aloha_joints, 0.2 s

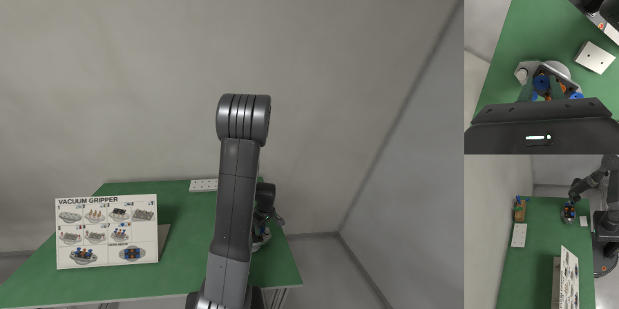R joints 19 31 115 0 34 125, 357 -174 959, 0 0 -100, -58 82 0, 32. Torso joints 533. Base. Camera -78 -9 1601, 87 -7 -49, -8 -100 0
[0.339, 0.536, 2.010, 0.002, 0.600, 2.183, 0.29, 0.533, 0.000, 0.000, 0.000]

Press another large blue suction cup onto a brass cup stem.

[0.338, 0.536, 2.011, 0.001, 0.597, 2.185, 0.20, 0.533, 0.000, 0.000, 0.000]
